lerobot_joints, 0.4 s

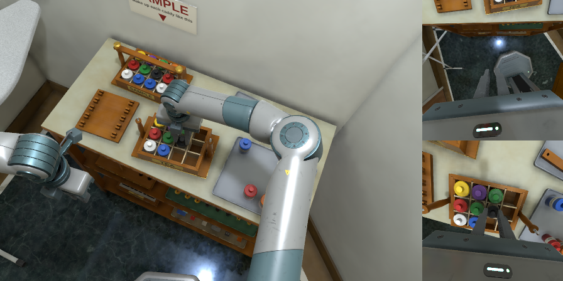R joints 101 15 -113 85 -78 71 -104, 652 -42 80, 0 0 -100, -17 -98 0, 28. L joints 111 45 -87 137 -68 91 -100, 393 181 247, 0 0 -100, -23 -97 0, 17. Torso joints 659. Base. Camera 175 -137 1087, 43 0 -90, 7 -100 3
{"right_j1.pos": 100.8, "right_j2.pos": 15.3, "right_j3.pos": -112.5, "right_j4.pos": 85.4, "right_j5.pos": -77.8, "right_j6.pos": 71.5, "right_j7.pos": -103.9, "right_grip.pos": 22, "left_j1.pos": 110.5, "left_j2.pos": 44.6, "left_j3.pos": -87.3, "left_j4.pos": 137.5, "left_j5.pos": -67.7, "left_j6.pos": 90.8, "left_j7.pos": -99.8, "left_grip.pos": 13, "t1.pos": 659.3, "forward.pos": 0.0, "left.pos": 0.0, "turn_left.pos": 0.0}

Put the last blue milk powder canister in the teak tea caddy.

{"right_j1.pos": 104.1, "right_j2.pos": 21.9, "right_j3.pos": -112.5, "right_j4.pos": 85.9, "right_j5.pos": -75.6, "right_j6.pos": 74.1, "right_j7.pos": -110.5, "right_grip.pos": 24, "left_j1.pos": 110.6, "left_j2.pos": 44.6, "left_j3.pos": -87.2, "left_j4.pos": 137.4, "left_j5.pos": -67.6, "left_j6.pos": 90.8, "left_j7.pos": -99.8, "left_grip.pos": 13, "t1.pos": 658.9, "forward.pos": 0.0, "left.pos": 0.0, "turn_left.pos": 0.0}
